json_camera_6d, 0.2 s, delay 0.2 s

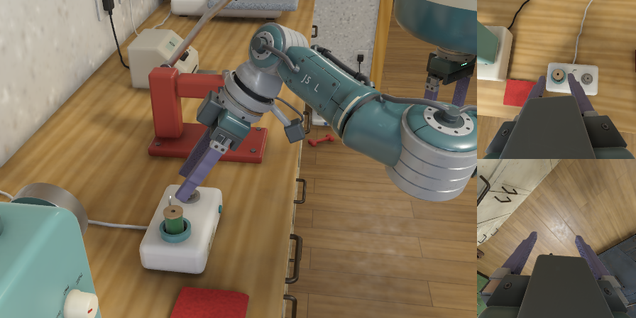R 379 -65 963, 2 84 54, 81 -33 49, 80. L -75 30 724, -54 71 45, -1 -54 84, 46. Camera 572, -2 -84 -54
{"right": {"position": [0.379, -0.065, 0.963], "rotation": [-0.589, -0.431, 0.684, 0.808, -0.330, 0.488], "gripper": 0.080}, "left": {"position": [-0.075, 0.030, 0.724], "rotation": [-0.840, -0.450, -0.303, -0.013, -0.543, 0.840], "gripper": 0.046}}

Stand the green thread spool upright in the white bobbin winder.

{"right": {"position": [0.379, -0.065, 0.963], "rotation": [-0.589, -0.431, 0.684, 0.808, -0.330, 0.488], "gripper": 0.080}, "left": {"position": [-0.053, 0.012, 0.710], "rotation": [-0.842, -0.448, -0.302, -0.014, -0.541, 0.841], "gripper": 0.046}}
